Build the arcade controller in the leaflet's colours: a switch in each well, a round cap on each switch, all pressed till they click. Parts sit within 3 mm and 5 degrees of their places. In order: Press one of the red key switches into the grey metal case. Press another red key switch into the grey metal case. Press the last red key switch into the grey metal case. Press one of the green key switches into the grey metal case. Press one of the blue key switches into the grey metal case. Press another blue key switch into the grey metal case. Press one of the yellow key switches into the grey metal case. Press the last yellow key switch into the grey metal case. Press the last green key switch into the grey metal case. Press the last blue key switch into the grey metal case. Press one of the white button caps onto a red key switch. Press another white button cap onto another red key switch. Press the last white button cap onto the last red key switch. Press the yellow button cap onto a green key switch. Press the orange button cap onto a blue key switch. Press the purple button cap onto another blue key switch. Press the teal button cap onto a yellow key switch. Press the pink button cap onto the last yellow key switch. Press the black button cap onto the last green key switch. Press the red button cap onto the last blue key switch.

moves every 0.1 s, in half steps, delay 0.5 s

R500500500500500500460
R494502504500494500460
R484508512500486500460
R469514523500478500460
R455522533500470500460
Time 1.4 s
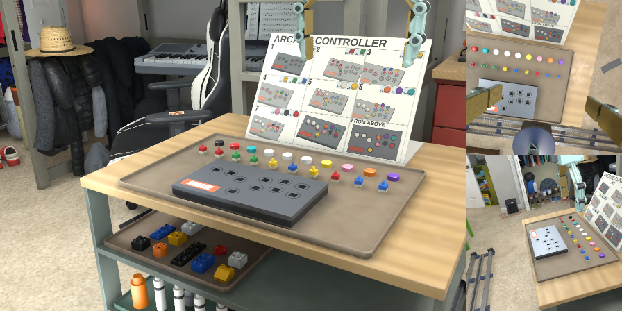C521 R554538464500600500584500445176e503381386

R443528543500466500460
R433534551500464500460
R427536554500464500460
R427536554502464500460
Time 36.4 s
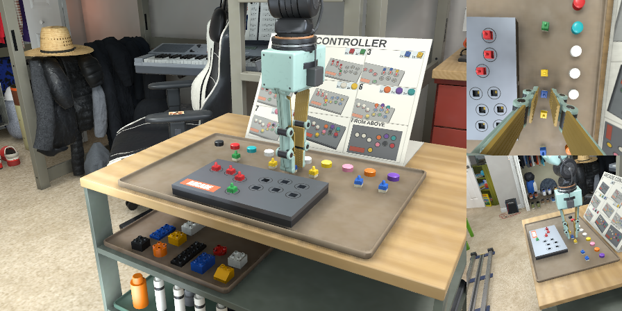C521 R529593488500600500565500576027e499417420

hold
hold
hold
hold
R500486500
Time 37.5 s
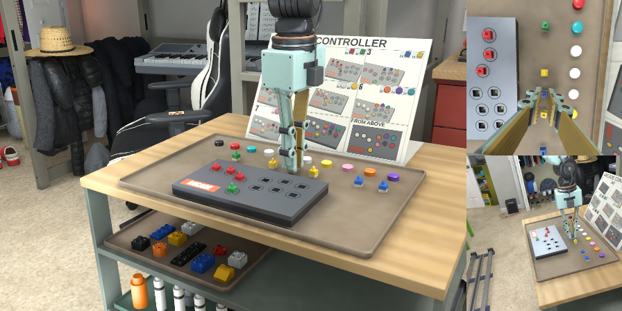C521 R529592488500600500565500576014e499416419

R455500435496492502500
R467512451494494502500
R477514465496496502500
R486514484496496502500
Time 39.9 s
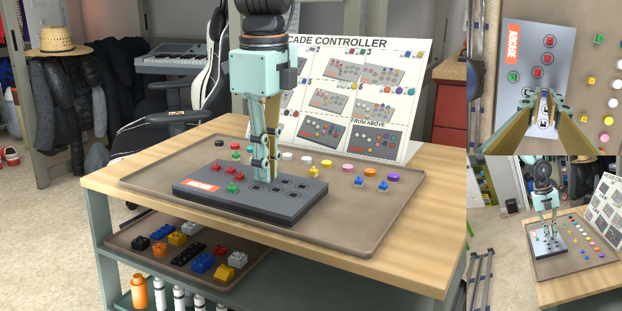C521 R513589466500600500556500583014e491402413

R500500500500500498508
hold
R500500500500500500500
R500498500
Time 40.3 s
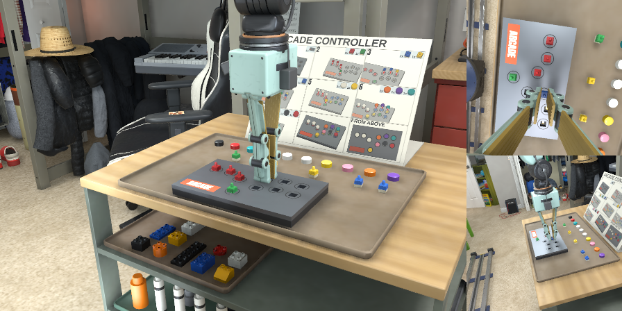C521 R513589466500600500556500583014e491402413

R500486500
R504474502
R522466502
R544466503500500500505
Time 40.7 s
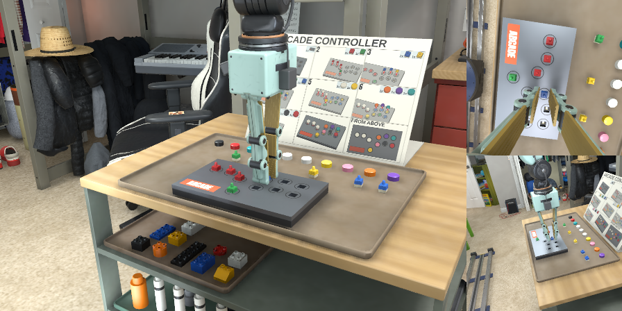C521 R513589466500600500556499583022e491402413

R568478501498498502500
R588490502498494500500
R596500504500494500500
R596500504500494500500
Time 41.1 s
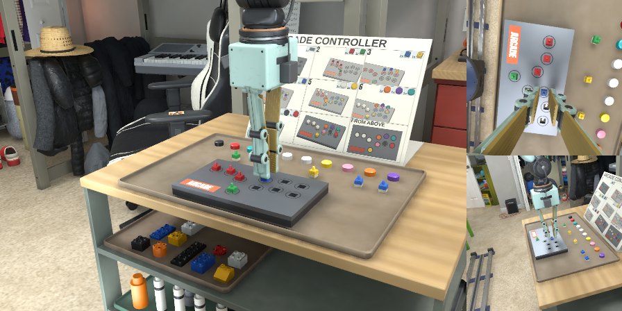C521 R514585466500600501556499583022e491400411

R598502504500494498500
R594502504500494498500
R584506502502492498500
R570512503502492496500
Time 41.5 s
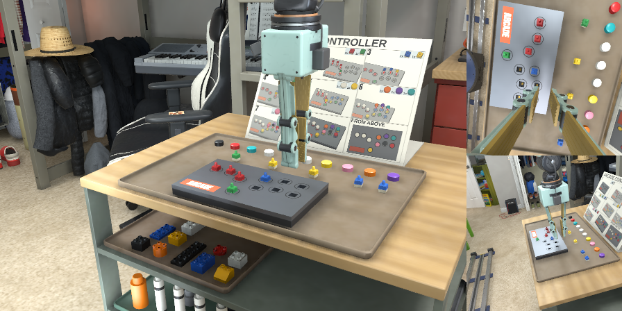C521 R530581466500600500553500585027e498399407

R548518503
R530522503500496496500
R514520500
R504510500
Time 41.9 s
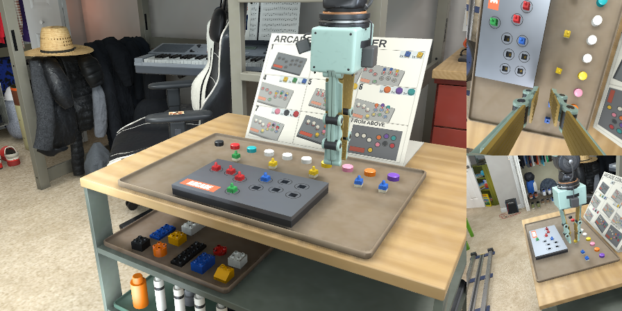C521 R551581467498600499549501587027e511404405

R500504500502500498500
hold
hold
hold
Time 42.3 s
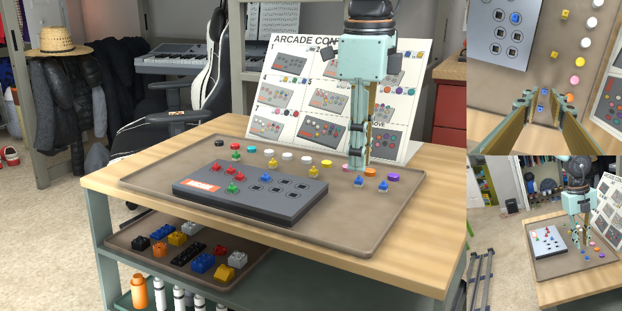C521 R560585467499600499545501589027e518410404

R500508500
R498518498
R500524500
R500524500
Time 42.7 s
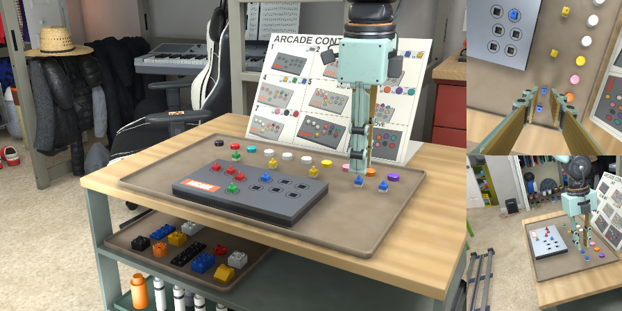C521 R561586467500600500545500589027e519411405

R500520500
R500516500
R500510500
hold
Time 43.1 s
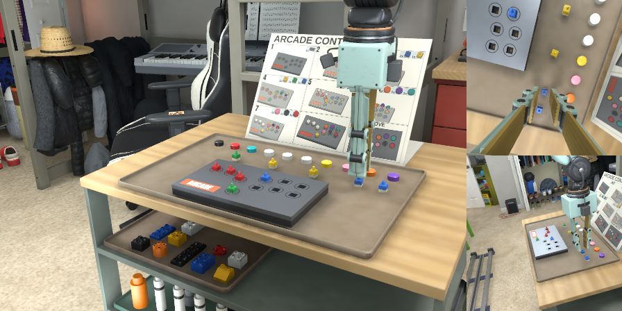C521 R560589467500600500545500589027e519412405

R500502500
R500500500500500500473
hold
hold
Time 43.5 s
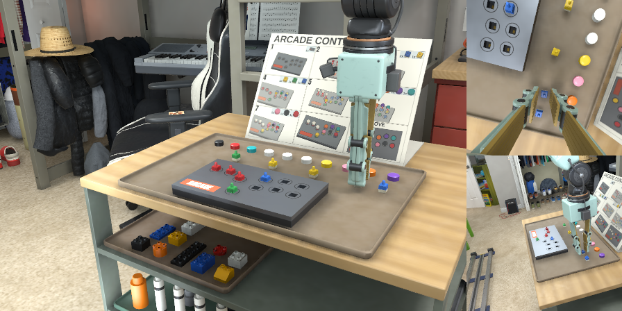C521 R560593467500600500545500589027e520415407

hold
hold
hold
R500488500
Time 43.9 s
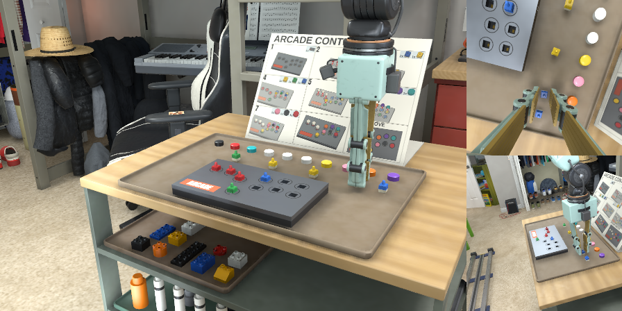C521 R560593467500600500545500589020e520416407

R498472500
R486450498500502500500
R468440497500504500500
R438450493498506500500
R414468490498508500500
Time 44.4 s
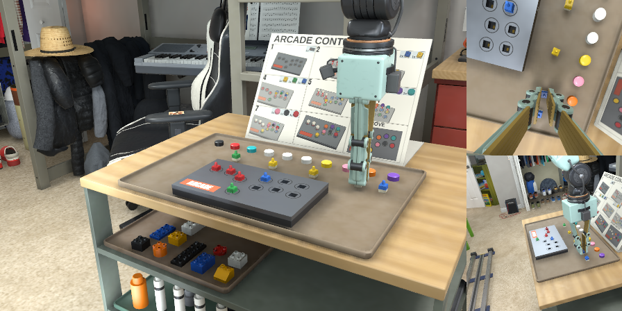C521 R560593467500600500545500589014e520416407

R400486488496506502500
R398494488498506502500
R410504488498506504500
R424506488498506504500
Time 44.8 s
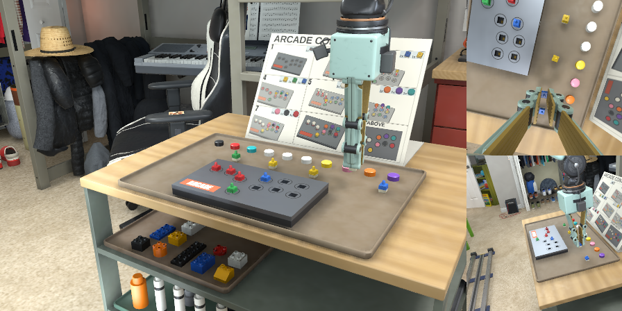C521 R555582467501600501547498588014e516407404

R444510493498506504500
R460514495
R480514498500502502500
R492510500500502502500
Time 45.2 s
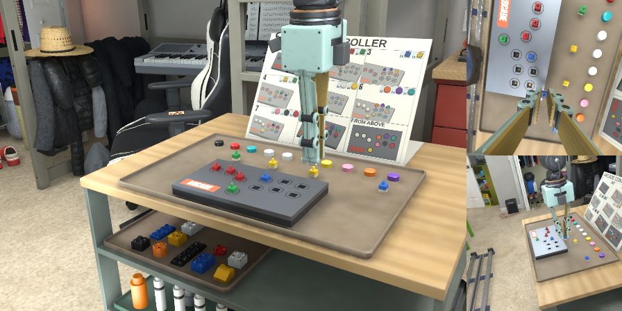C521 R534579464502600501552498585014e503398404

R498504500500502502500
hold
hold
R500510500
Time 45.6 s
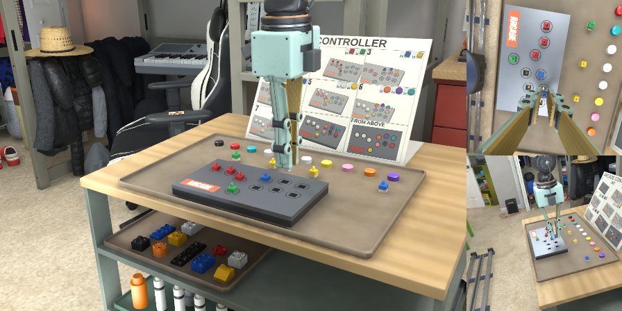C521 R523582463501600500555500584014e496397407

R500518500
R500522500
R500518500
R500516500
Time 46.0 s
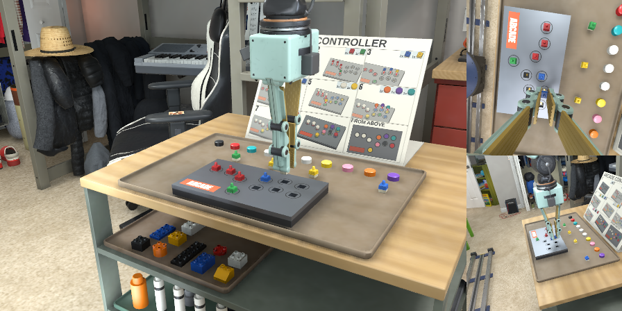C521 R522583463500600500556500583014e496398407

R500514500
R500514500
R500516500
R500514500
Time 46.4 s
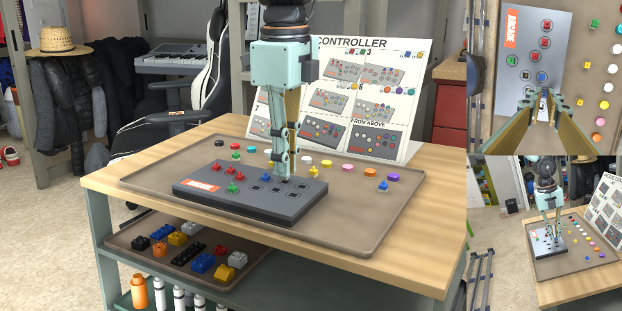C521 R522586463500600500556500583014e497400409

R500516500
hold
hold
R500508500
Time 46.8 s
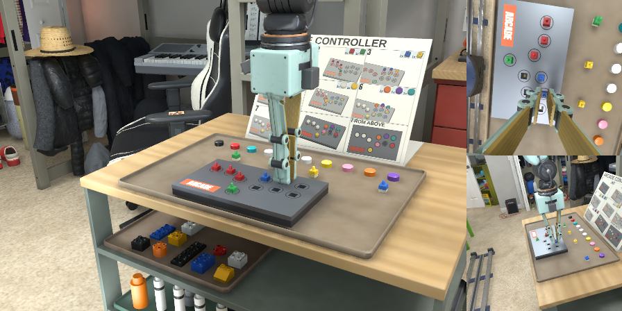C521 R522589463500600500556500583014e497402410

R500502500500500500510
R500500500500500500508
hold
hold
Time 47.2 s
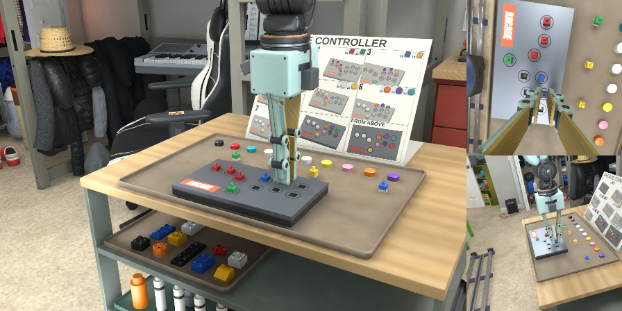C521 R522589463500600500556500583014e497402410

R500498500
R500488500
R502476502
R514466514
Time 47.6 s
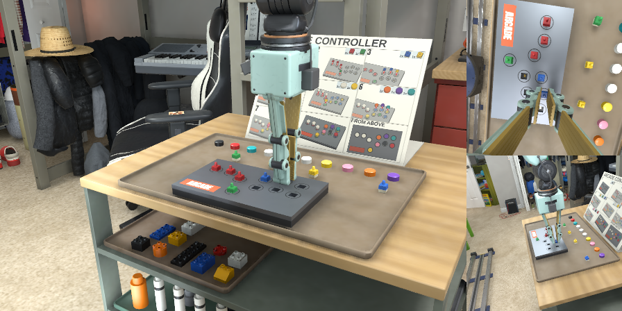C521 R522589463500600500556500583019e498402410

R527464531500500500505
R545476547500504500500
R555490559500508500500
R555506559500510500500
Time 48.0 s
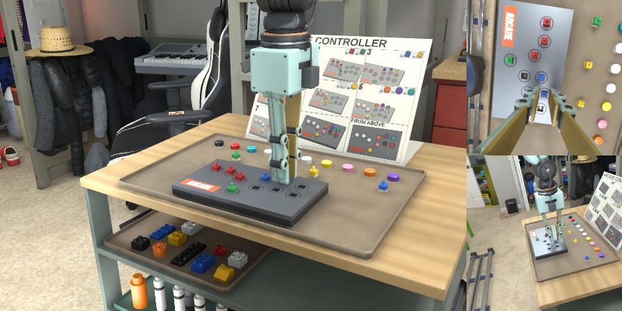C521 R522588463500600500556500583022e497402410

R545512551500512500500
R531518535502510498500
R522522522502506498500
R510518510504504498500
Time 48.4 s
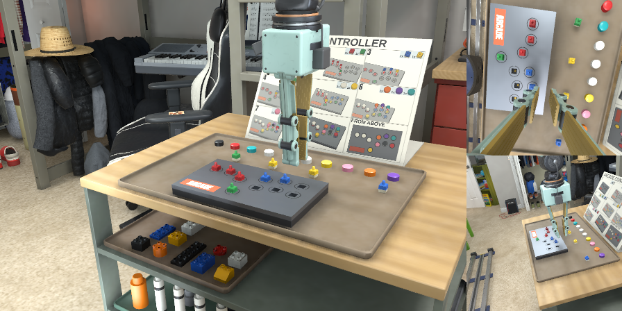C521 R530581471500600500557500582027e499400408

R504514504
R500506500502502498500
hold
hold
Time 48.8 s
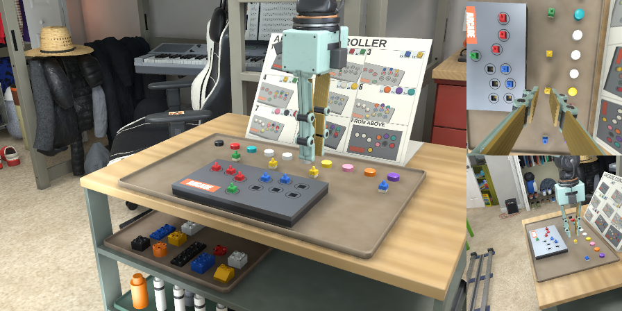C521 R539584480499600499563502577027e504409412

hold
R500508500
R500516500
R500524500
